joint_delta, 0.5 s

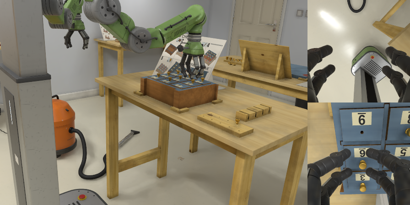R joints 4 8 31 74 119 148 26, 534 -229 135, 0 -1 -100, 0 100 -1, 23, tips 18 -20 146, 18 19 146, -18 19 146, -18 -19 146. L joints 52 -20 73 58 122 146 -161, 326 513 175, 0 0 -100, 64 -77 0, 83, tips 18 49 146, 18 -50 146, -18 -49 147, -18 50 147. Torso joints 810. Base. Camera -399 -1126 435, 59 74 -32, 79 -62 4

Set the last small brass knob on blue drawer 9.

R630488494499535457404500t500500500i500500500m500500500r500500500 L500500500500500500500501t500501500i500500500m500499499r500501500 B500500500
